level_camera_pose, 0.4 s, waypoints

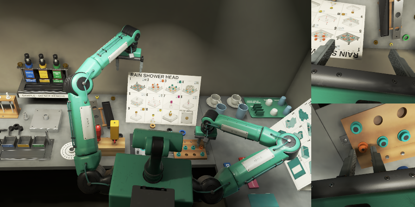R 374 1256 1025, 0 100 1, -100 0 5, 29. L -49 955 1258, 0 100 0, -100 0 5, 110. Base. Camera 1306, 6 69 72, 100 -9 0
R594814506500600501400500505029 L488739564500600500400500505110 B500500500

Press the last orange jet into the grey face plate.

R594818506500600501400500505029 L488739565
